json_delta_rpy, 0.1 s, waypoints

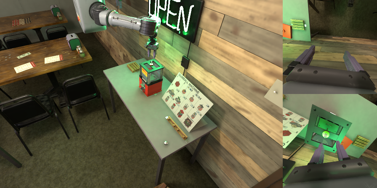R 411 -286 1095, 0 0 -100, -62 78 0, 40. L 395 506 1294, 0 0 -100, 0 100 0, 94. Base. Camera -184 -1399 1854, 29 66 -70, 91 -41 0

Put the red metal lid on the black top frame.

{"right": {"position": {"x": 32.3, "y": 69.1, "z": -9.7}, "rotation": {"roll": 0.1, "pitch": 0.3, "yaw": 11.7}, "grip": 0.49}, "left": {"position": {"x": 0.1, "y": -0.1, "z": -0.6}}, "base": {"forward": -0.2, "left": 0.0, "turn_left": 0.0}}
